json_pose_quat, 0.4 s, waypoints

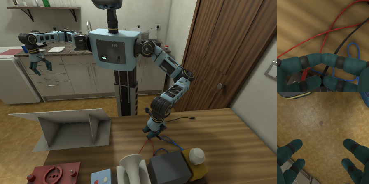R 236 -500 261, 0 -1 -100, 98 -22 0, 64, tips 19 -40 131, 19 40 131, -19 40 131, -19 -39 131. L 416 363 119, -6 -6 -100, -77 64 0, 0, tips 19 4 110, 19 -7 111, -19 -10 108, -19 8 109. Base. Camera 815 388 697, -76 -22 -61, -29 96 2
{"right": {"position": [0.236, -0.500, 0.261], "rotation": [0.004, 0.781, 0.624, -0.002], "gripper": 0.064, "thumb": [0.019, -0.040, 0.131], "index": [0.019, 0.040, 0.131], "middle": [-0.019, 0.040, 0.131], "ring": [-0.019, -0.039, 0.131]}, "left": {"position": [0.416, 0.363, 0.119], "rotation": [0.039, 0.424, -0.905, 0.016], "gripper": 0.000, "thumb": [0.019, 0.004, 0.110], "index": [0.019, -0.007, 0.111], "middle": [-0.019, -0.010, 0.108], "ring": [-0.019, 0.008, 0.109]}, "base": [0.000, 0.000, 0.000]}

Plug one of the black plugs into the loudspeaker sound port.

{"right": {"position": [0.236, -0.500, 0.260], "rotation": [0.004, 0.781, 0.624, -0.001], "index": [0.019, 0.040, 0.132], "middle": [-0.019, 0.041, 0.131], "ring": [-0.019, -0.040, 0.131]}, "left": {"position": [0.476, 0.259, 0.078], "rotation": [0.025, 0.269, -0.963, 0.012], "thumb": [0.019, 0.000, 0.107], "index": [0.019, 0.000, 0.106], "middle": [-0.019, -0.006, 0.106], "ring": [-0.019, 0.004, 0.106]}}
